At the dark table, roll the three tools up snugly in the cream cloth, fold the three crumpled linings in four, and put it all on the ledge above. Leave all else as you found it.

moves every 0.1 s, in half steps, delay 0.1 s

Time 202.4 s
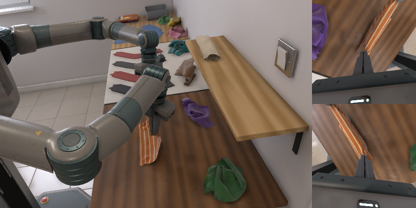C533 R482657432488597520579522443002e444593346 L477657487492597478432478430002e420590559

R542532502501500484500 L544530504501500484500
R536526501501500486500 L536528503501500486500
R528520501501502488500 L528522503501500490500
R522514500 L520516502501500492500
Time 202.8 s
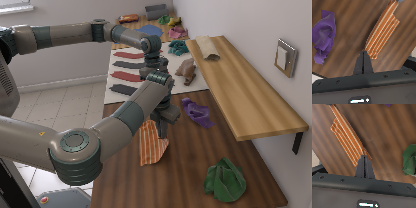C533 R489663432496598521581516443002e444595347 L484663487499598479431484430002e420593557

R512508501
R506504501500500498500
R500500500
hold
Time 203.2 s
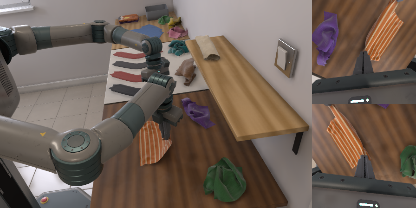C533 R492664433498598521581514442002e444596348 L487664488502598479430486430002e420594557

R496498500500500498500
hold
hold
R498498498
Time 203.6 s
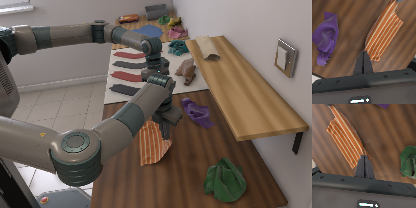C533 R491664433499598521581513442002e444597348 L487664488502598479430486430002e420594557

hold
R502498498 L502498500502500498500
R508500501500500496500 L510500501502500496500e505496492
R516504501501500494500 L518504502501500492500e505496494
R522508502501500490500 L524508502501500488500e505498494
R526512502499500486500 L526512502501500484500e502506496
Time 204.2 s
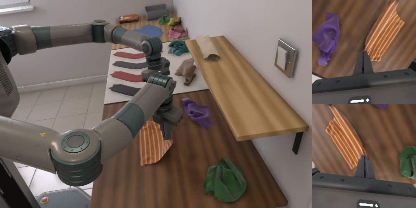C533 R493665433500598521581513442002e444597348 L488665488504598479430488430002e420593557

R526514502500500482500 L526514502502498482500e498512500
R522518502502500480500 L520520502502498480500
R514520501502500478500 L512522501502500480500
R500524500502500482500 L500524500502500482500
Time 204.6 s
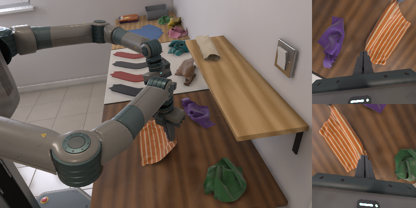C533 R497667433508597521582506442002e444598348 L493667488513597480430495429002e420594557

R482526498 L482526498
R464528495 L464528497
R450530496 L450530496
R442530493e486516475 L442530495
